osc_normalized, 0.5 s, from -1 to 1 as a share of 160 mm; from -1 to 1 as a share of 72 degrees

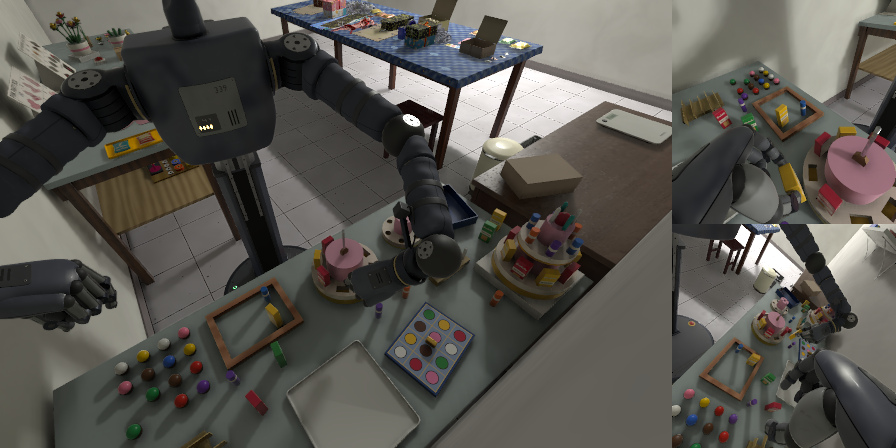R 541 -250 353, 0 0 -100, -21 98 0, 25, tips 15 19 125, 15 74 125, 6 43 74, -10 40 66, -21 39 59. L 531 187 147, -45 9 -89, 7 100 6, 16, tips 15 -25 124, 15 -67 125, 7 -45 63, -10 -43 56, -22 -42 51. Base. Camera 876 16 740, -65 22 -73, 38 93 -5

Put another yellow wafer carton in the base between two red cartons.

[0.000, 0.000, 0.000, 0.000, 0.000, 0.000, 0.48, 0.000, 0.000, 0.000, 0.000, 0.000, 0.000, 0.000, 0.000, 0.000, 0.000, 0.000, 0.000, 0.000, 0.000, 0.000, -0.254, -0.181, -0.092, 0.013, 0.009, -0.274, 0.98, 0.000, 0.000, 0.000, 0.000, 0.000, 0.000, 0.000, 0.000, 0.000, 0.000, 0.000, 0.000, 0.000, 0.000, 0.000, 0.000, 0.000, 0.000]
